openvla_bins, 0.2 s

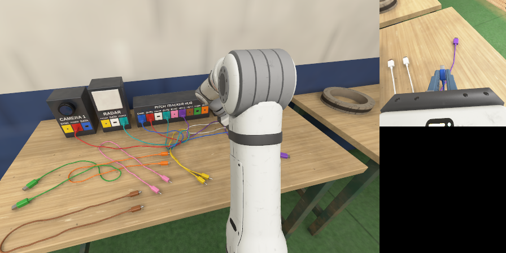R 218 14 732, 69 61 38, -11 61 -79, 15. Base. Head -12 38. Camera 530, 0 -79 -61

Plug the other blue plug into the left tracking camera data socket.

109 120 122 128 121 122 0 128 128 128 128 128
